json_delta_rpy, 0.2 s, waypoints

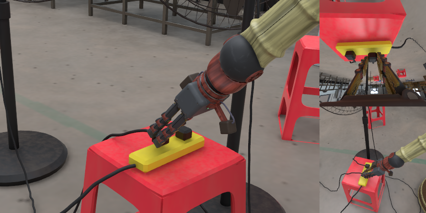R 796 121 535, 65 -3 -76, 5 100 0, 29. Camera 211 810 962, 61 -70 -38, -74 -67 5

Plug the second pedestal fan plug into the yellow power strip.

{"arm": {"position": {"x": -0.4, "y": 0.0, "z": -0.3}, "rotation": {"roll": 0.0, "pitch": 0.1, "yaw": 0.0}, "grip": 0.00}}
